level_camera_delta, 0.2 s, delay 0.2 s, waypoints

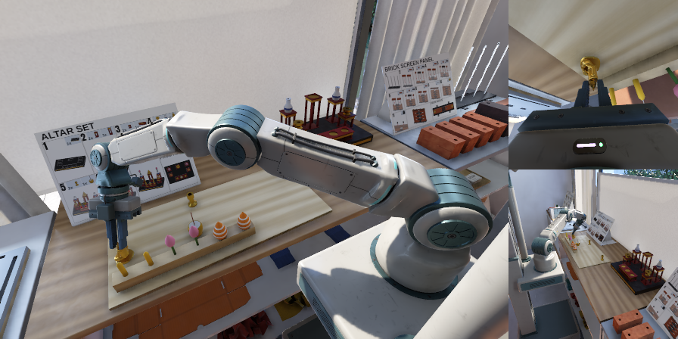R -380 517 401, -6 88 -48, 99 0 -11, 15. Base. Camera 587, -4 60 80, 100 6 0

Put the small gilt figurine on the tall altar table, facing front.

R500500500500500500494 B500500500
